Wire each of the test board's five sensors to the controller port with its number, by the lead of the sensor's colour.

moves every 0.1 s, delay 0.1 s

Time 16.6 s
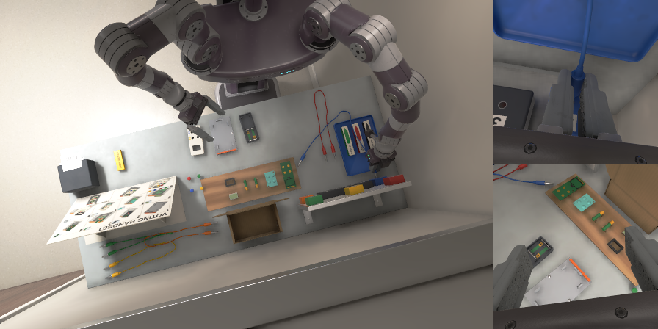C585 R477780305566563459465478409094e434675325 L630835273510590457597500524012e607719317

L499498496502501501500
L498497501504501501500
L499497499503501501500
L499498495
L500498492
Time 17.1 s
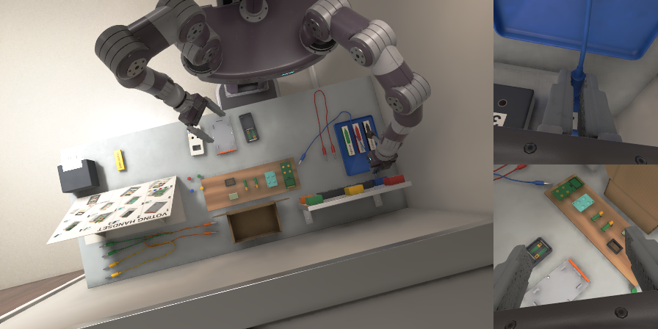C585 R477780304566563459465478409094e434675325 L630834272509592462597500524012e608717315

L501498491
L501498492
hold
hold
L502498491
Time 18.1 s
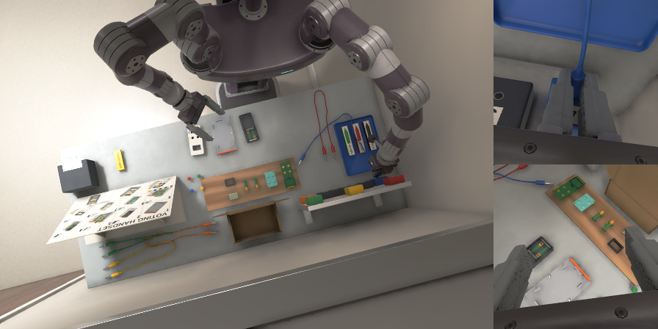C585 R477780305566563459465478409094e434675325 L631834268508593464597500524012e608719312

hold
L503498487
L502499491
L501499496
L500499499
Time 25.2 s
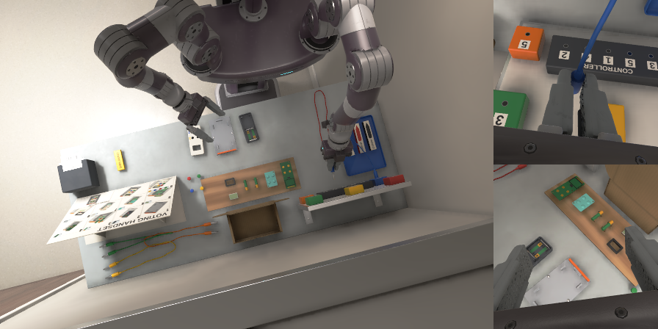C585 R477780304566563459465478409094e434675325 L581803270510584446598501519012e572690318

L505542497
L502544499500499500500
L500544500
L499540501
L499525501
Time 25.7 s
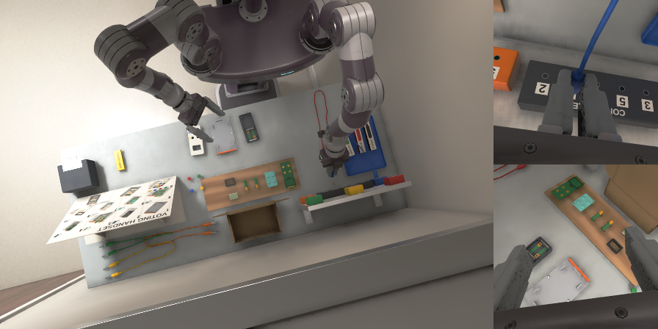C585 R477780304566563459465478409094e434675325 L583826268513584447597500524012e573711310

L500509502
hold
hold
L502498495499500499500
L504498490
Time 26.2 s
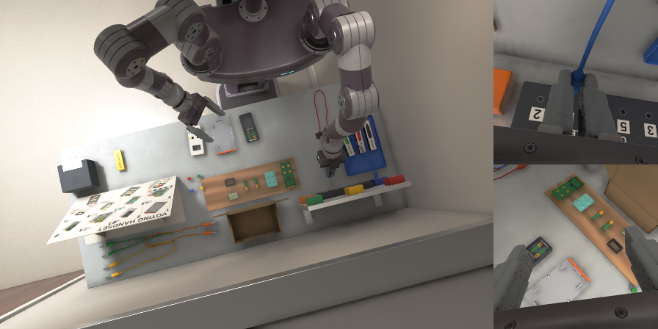C585 R477780304566563459465478409094e434675325 L583830268513584447597500524012e574714310

L504498487
L504499487
L504499488
L505498487
L505498487
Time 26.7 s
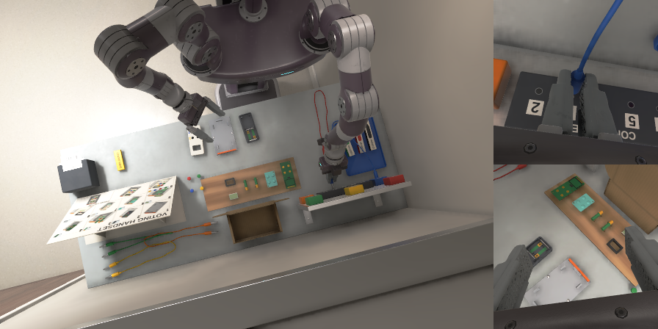C585 R477780304566563459465478409094e434675325 L585830261513584447597500523012e574715308

L505497485
L505497485
L506497482
L506498483
L506498486
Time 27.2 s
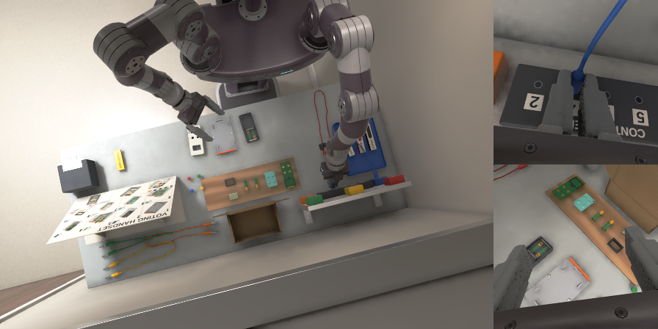C585 R476780305566563459465478409094e434675325 L586830257513585448597500523012e575715307

L505497488
hold
L504498493
L502498499
L501499502
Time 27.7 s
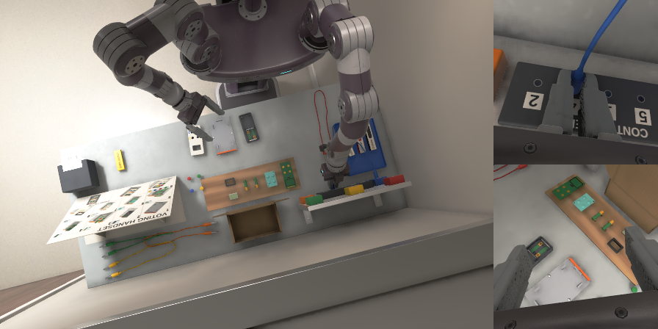C585 R476780305566563459465478409094e434675325 L586830257513585448597500523012e575716307

L501499504
L500499504499500500500
hold
hold
hold
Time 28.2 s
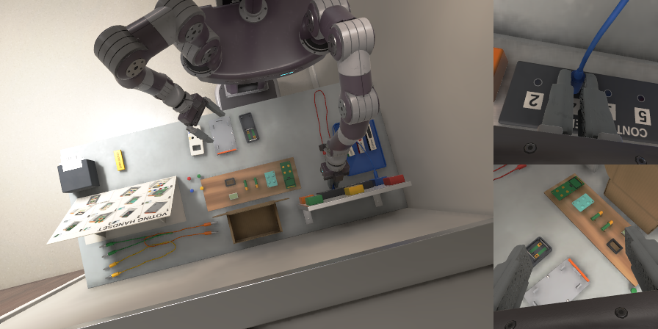C585 R477780304566563459465478409094e434675325 L586830257513583446597500523012e575715307

L500499501500500500500
hold
hold
hold
L500499502500500500514
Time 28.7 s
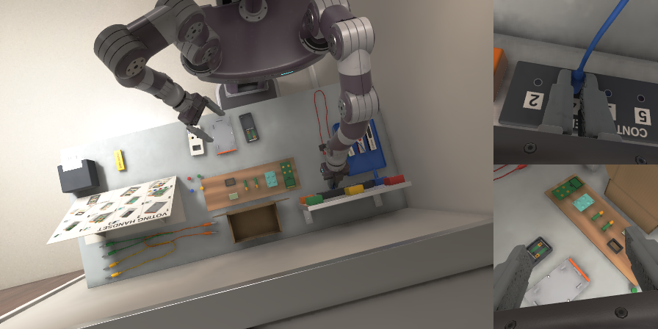C585 R477780304566563459465478409094e434675325 L586830257513583446597500523012e574716307

hold
hold
hold
L500498502
L498491513
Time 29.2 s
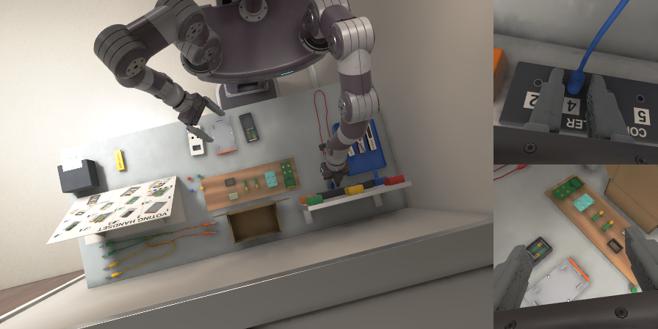C585 R477780304566563459465478409094e434675325 L586830257513583446597500523026e574715308

L495482528
L494485542499501500500
L494496550500502500500
L495505553
L495508553501502500500
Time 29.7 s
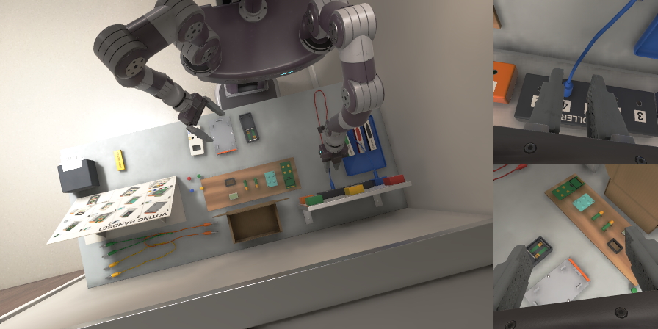C585 R477780305566563459465478409094e434675325 L583826278512583446598500521026e576709313

L495508553
L495508551500502500500
L496509546
L496510541500501500500
L497507527
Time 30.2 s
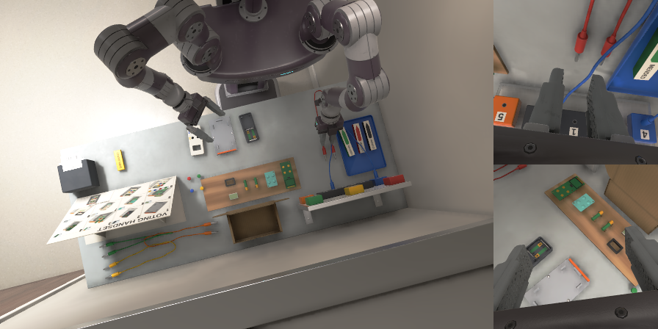C585 R477780304566563459465478409094e434675325 L581830301510583446598500519026e580714318

hold
hold
hold
hold
hold
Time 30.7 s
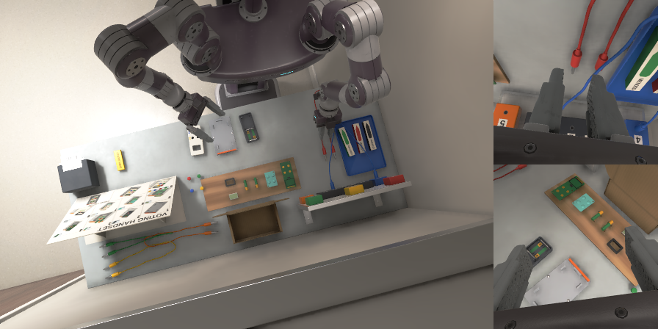C585 R477780304566563459465478409094e434675325 L580831306510583446598500518026e582717320

hold
L501500500
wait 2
L500499501
hold
L499501496
L496507483501500500500
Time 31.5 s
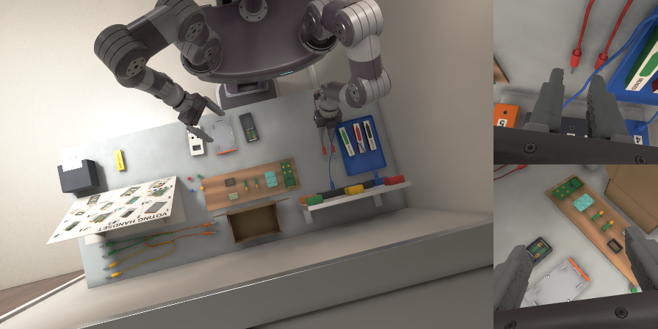C585 R477780304566563459465478409094e434675325 L581831305510583446598500518026e583717320

L496514474
L499522475
L504525482
L510521490
L512515497
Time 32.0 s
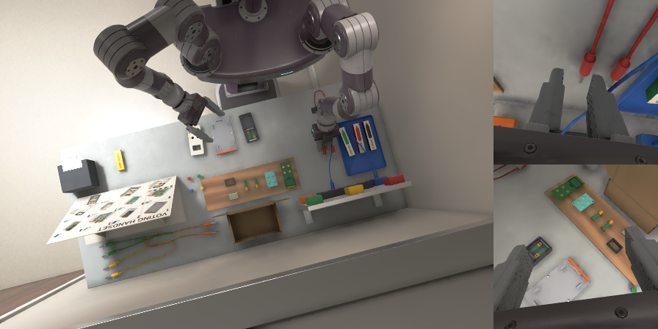C585 R477780304566563459465478409094e434675325 L581843294510584447598500518026e579726315

L507513501
L502512502
L500506501
hold
hold
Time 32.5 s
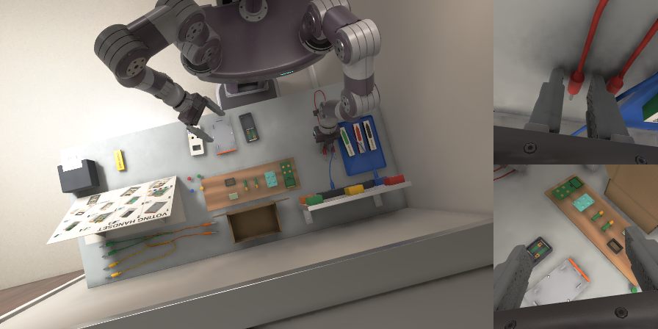C585 R477780304566563459465478409094e434675325 L583847294510584447598500518026e581731316

L500500501500499500474
hold
hold
hold
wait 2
L493484508
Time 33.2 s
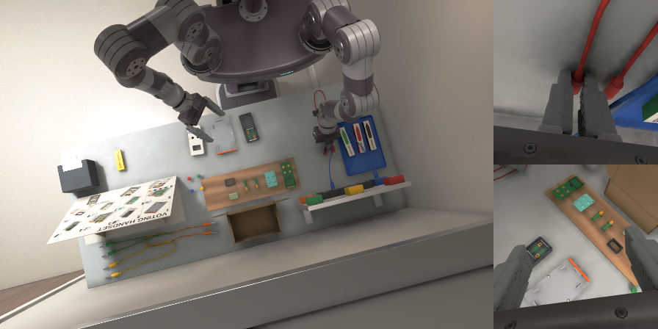C585 R477780304566563459465478409094e434675325 L583847294511584447598500519012e581731316

L488469513
L494460504499499500500
L504459489
L514468474500499501500
L520480464500498501500
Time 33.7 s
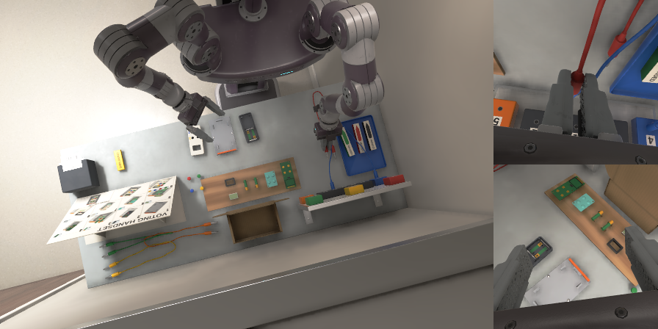C585 R477780305566563459465478409094e434675325 L583830291511584446598500521012e579713316

L522490461
L521496462500499500500
L516503467
L510508474
L505506486
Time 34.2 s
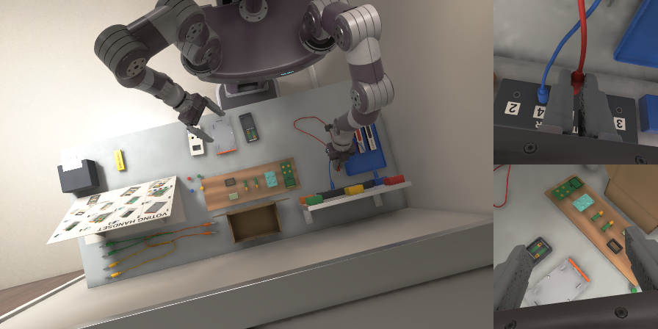C585 R477780304566563459465478409094e434675325 L592829273512584447597501522012e582711314

hold
L500499501499499500500
hold
L500500501500500500500
hold
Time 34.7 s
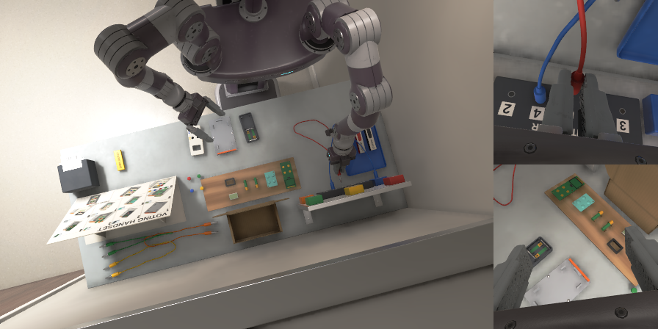C585 R477780304566563459465478409094e434675325 L592830271512584447597501523012e582713312

L500499501
hold
hold
hold
hold
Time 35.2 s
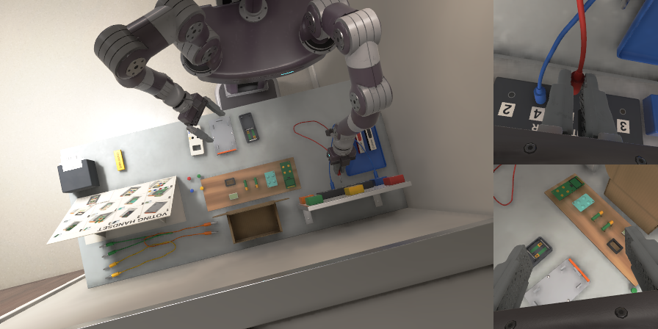C585 R477780304566563459465478409094e434675325 L592830271512584447597501523012e582713312

L502499495
L504500489500499499500
L504500487
L504499488500500500500
L504498487
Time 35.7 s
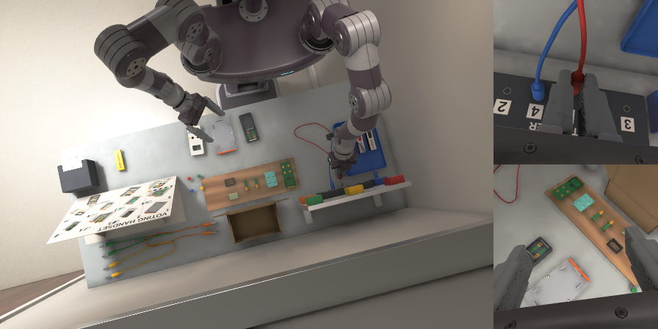C585 R477780304566563459465478409094e434675325 L594830266513584447597500523012e582714311

L505498486
L505498486
L506497482
L506498483
L507499481
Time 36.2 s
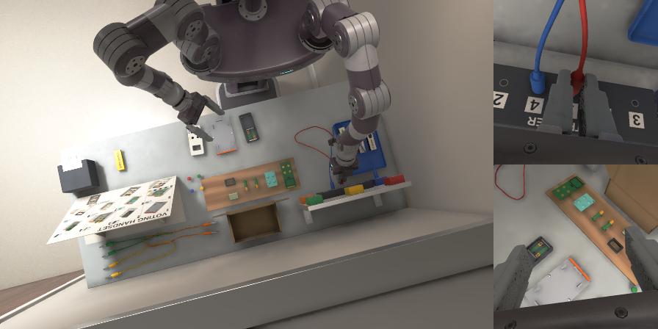C585 R476780305566563459465478409094e434675325 L595830261512585449597500523012e582715310

L507499481
L506498484
hold
hold
L504499492
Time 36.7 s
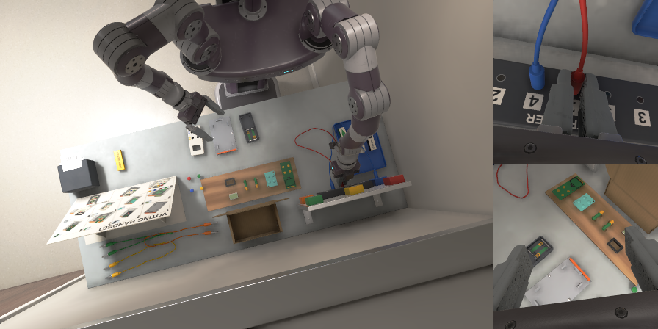C585 R476780305566563459465478409094e434675325 L595830259512585449597500523012e582715309

L503499497
L502500501
L501500503
hold
hold
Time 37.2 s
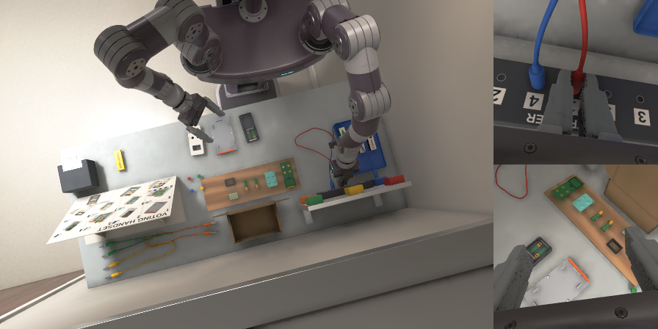C585 R477780304566563459465478409094e434675325 L595830259513584447597500523012e582715309

L501500503500500500514
hold
hold
hold
hold
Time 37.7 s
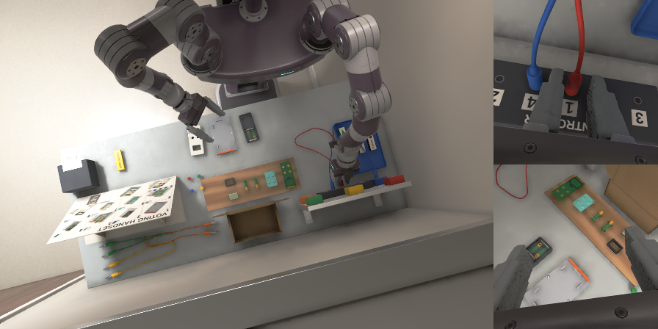C585 R477780304566563459465478409094e434675325 L596830260513584447597500523026e582715310

Le500499497
Re499500500 Le502498491
hold
L500499502
L497491511500498500500
L492480523500496500500
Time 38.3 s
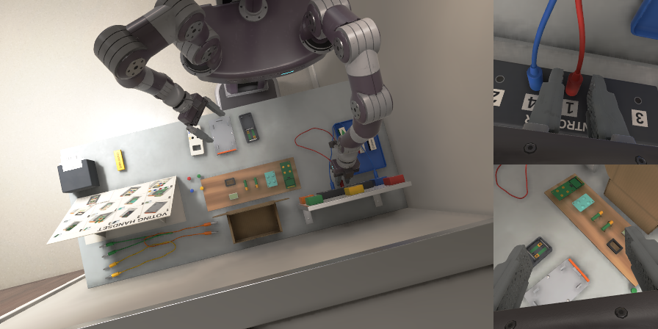C585 R477780304566563459465478409094e434675325 L595830260513584447597500524026e582713308

L488483534499491500500
L485494542499487500500
L484502546500484499500
L485504547500483499500
L484505549500483500500
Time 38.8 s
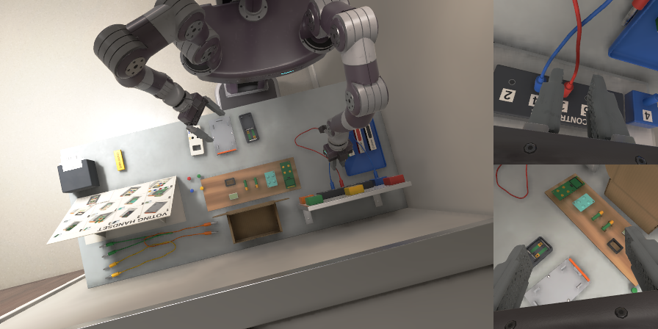C585 R477780304566563459465478409094e434675325 L588825280524583450590500543026e573708311

L484505549501483501500
L484506548501483501500
L484506547502483501500
L484506546502484501500
L485506544501485501500
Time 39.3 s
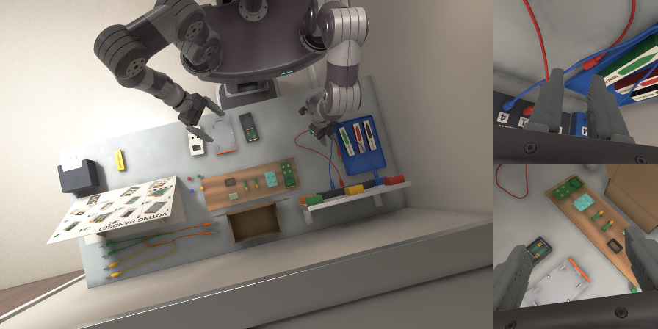C585 R477780304566563459465478409094e434675325 L580828305537585462572500569026e556713312

L486507540499488499500
Re500500501 L487508535497491496500e446530498
L492506522497495497500
L498503509
hold
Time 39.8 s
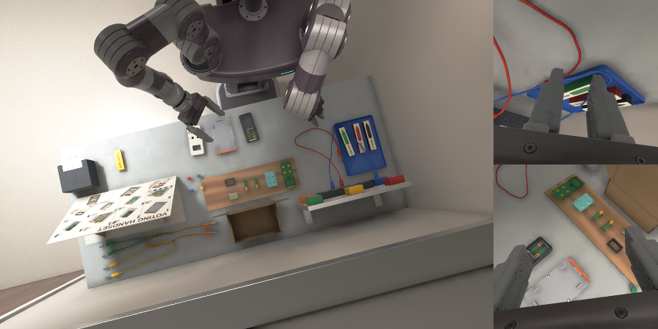C585 R477780304566563459465478409094e434675325 L574831322546582466560500580026e537722312

L502500501500500500500
hold
hold
L511513491500500500497
L522527483
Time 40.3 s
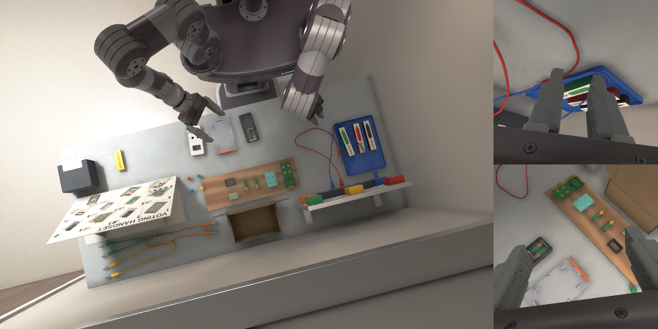C585 R477780304566563459465478409094e434675325 L574832322546582466559500580026e540725311

L526533483
L521531487
L512518493
L503505498
hold
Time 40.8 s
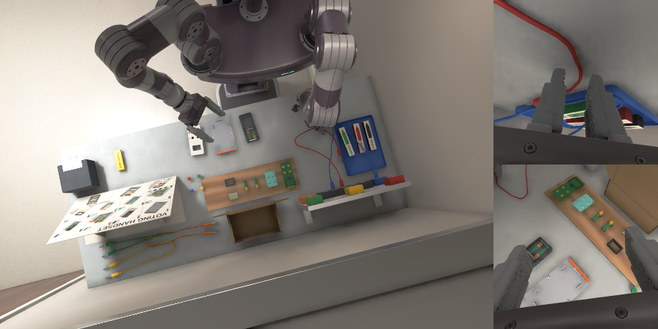C585 R477780304566563459465478409094e434675325 L584846314546582466559500581023e556735308

L499499501500500500500
hold
L501502500
L501504500
L500505501
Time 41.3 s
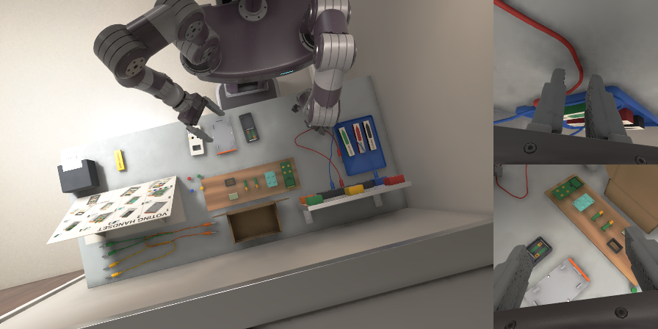C585 R477780304566563459465478409094e434675325 L584846314546582466559500581023e556735308

L500505501
L500504501
L500505501
L501500501
hold
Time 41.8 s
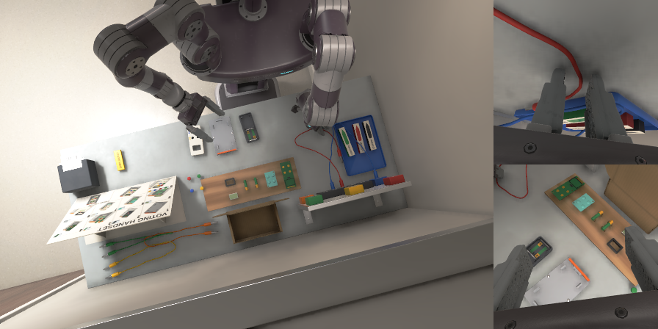C585 R476780305566563459465478409094e434675325 L584848314547582466559500581023e556737309

L500500500
hold
hold
hold
L500500500500500500476
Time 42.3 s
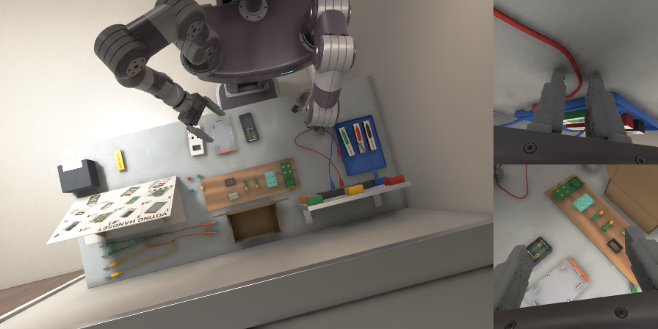C585 R477780304566563459465478409094e434675325 L584848315546582466559500581023e556737309

hold
hold
hold
L501499501
hold
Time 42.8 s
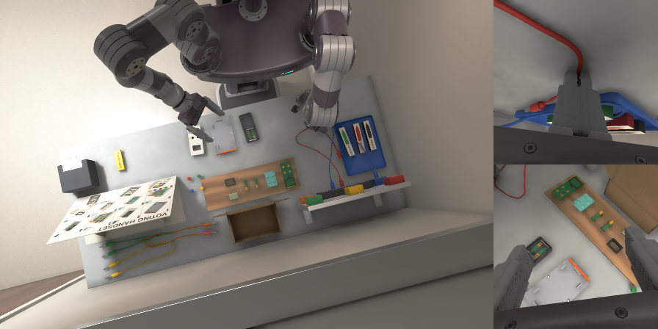C585 R477780304566563459465478409094e434675325 L584848314546582466559500581001e555736309

hold
hold
hold
L485497503501498502500
L470494506503497504500
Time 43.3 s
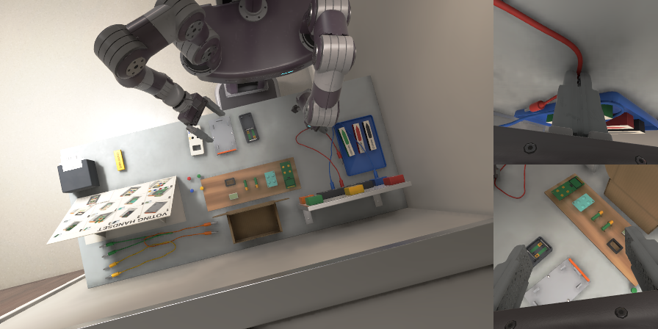C585 R477780304566563459465478409094e434675325 L583848315546582467559500581001e552736309

L462495508503496505500
L460498508503495505500
L460500509503495506500
L461502509503495506500
L461503508504495506500
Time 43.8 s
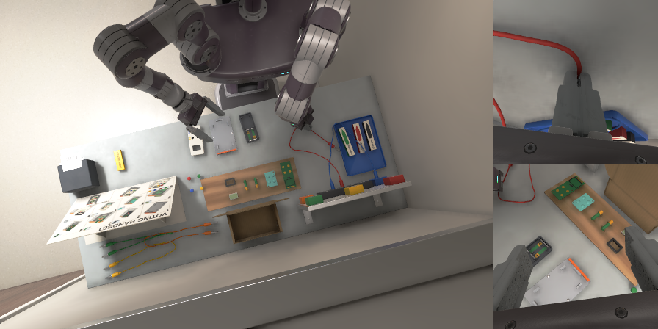C585 R476780304566563459465478409094e434675325 L565846318542587474553500585001e532731313

L463503508504495506525
L476502506
hold
L500500501
L502497500
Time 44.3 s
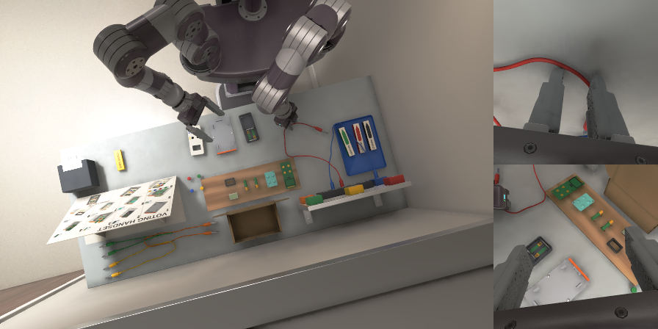C585 R476780304566563459465478409094e434675325 L550847321537591480548500588026e519728318

L503484499
L506471498499501499500
L517470492498503496500
L529476486496505494500
L536481482495506492500
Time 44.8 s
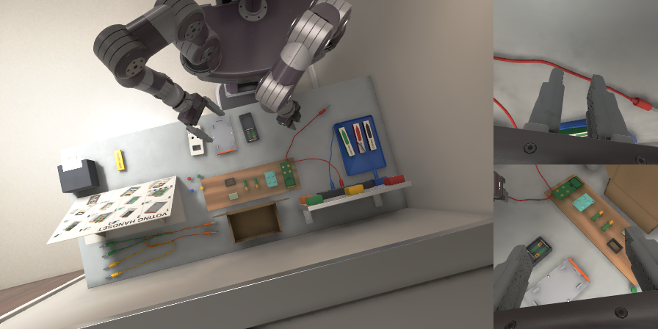C585 R476780305566563459465478409094e434675325 L555837318539589477550500586026e525718315

L536485482495506492500
L524490488497504495500
L509496496499502497500
hold
L500499502
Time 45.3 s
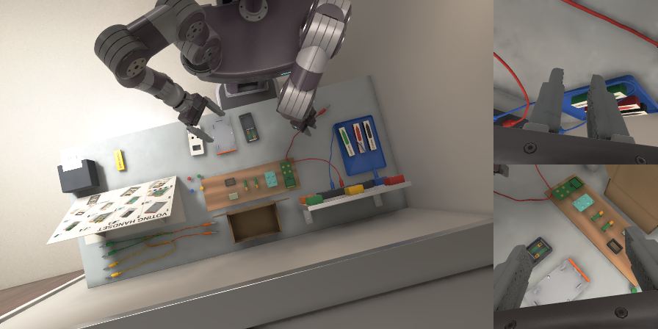C585 R477780304566563459465478409094e434675325 L566832312544584470557500582026e533717311

L501499502499498500500
L504499506499485500500
L507499511500472500500
L507499513500466500500
L507498514500465500500
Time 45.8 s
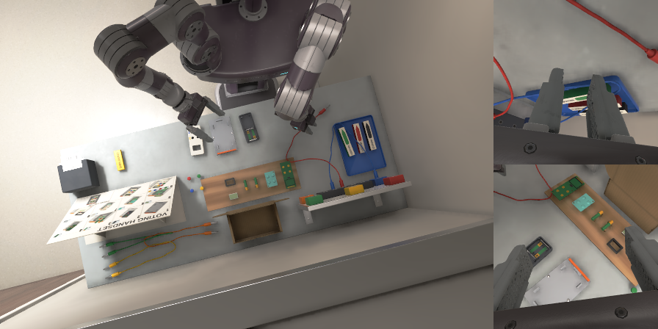C585 R477780304566563459465478409094e434675325 L568831315551584482533500595026e532715310

L506498514500465500500
L506498514500465500500
L506498515500465500500
L507499517500465500500
L508501520500465500500
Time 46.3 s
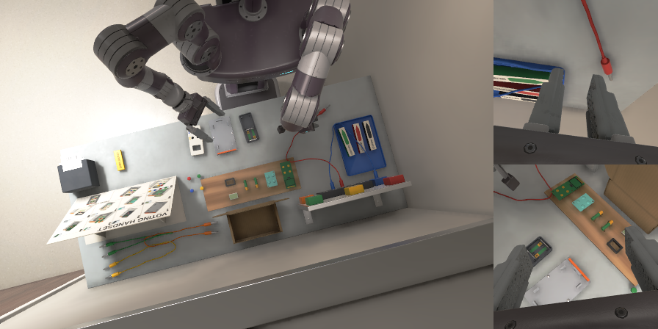C585 R477780304566563459465478409094e434675325 L570830321553584513475501597026e537714304

L507503520500467500500
L505502513500479500500
hold
hold
hold
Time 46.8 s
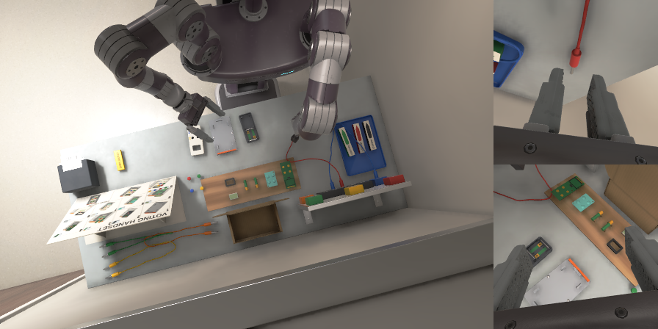C585 R477780304566563459465478409094e434675325 L573831328542584535435500576026e548714299

hold
hold
L501500502
hold
hold
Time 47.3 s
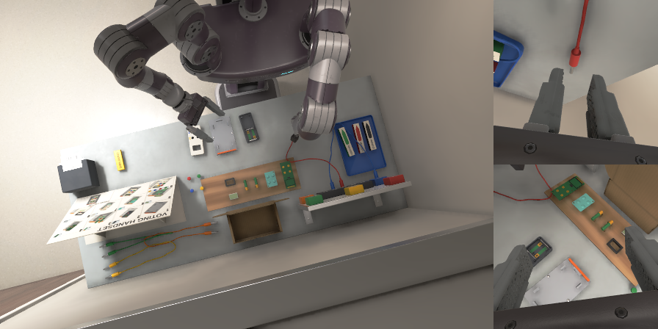C585 R477780304566563459465478409094e434675325 L573831328542584535436500577026e547715300

hold
L509513508
L517526514500499500500
L520531516
L518528514
